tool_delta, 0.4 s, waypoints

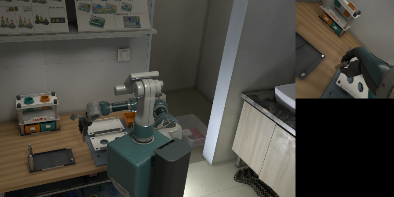R -279 966 1365, 0 100 0, -53 0 85, 12, tips 16 33 124, 24 61 126, 7 60 126, -10 43 56, -22 42 51. Base. Camera 1092, 4 47 88, 100 -7 0

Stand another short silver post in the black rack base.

R578524511500501482488t502512496i499493498m500494498r500499500l500500500 B500500500
